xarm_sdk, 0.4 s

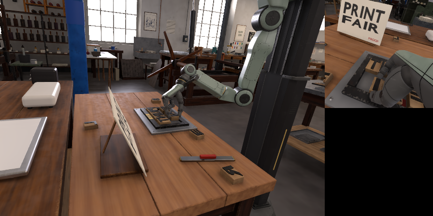R 528 12 44, -7 40 -91, 99 11 -3, 23, tips 19 27 149, 20 84 150, 8 54 76, -13 52 68. Base. Camera 860 877 403, -28 -90 -34, -96 27 8
arm.set_servo_cartesian([528.4, 11.5, 43.7, -178.4, -24.2, 95.5])
arm.set_gripper_position(169)
arm.move_thumb(19.4, 27.1, 148.6)
arm.move_index(20.2, 84.1, 149.8)
arm.move_middle(8.0, 54.0, 75.5)
arm.move_ring(-13.2, 51.7, 67.9)
base.move(0.0, 0.0, 0.0)

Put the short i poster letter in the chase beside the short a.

arm.set_servo_cartesian([531.0, -4.7, 42.0, -178.4, -24.1, 95.4])
arm.set_gripper_position(63)
arm.move_thumb(20.4, 32.1, 147.6)
arm.move_index(21.2, 79.1, 148.8)
arm.move_middle(8.0, 53.1, 76.0)
arm.move_ring(-13.2, 51.8, 67.9)
base.move(0.1, 0.0, 0.0)
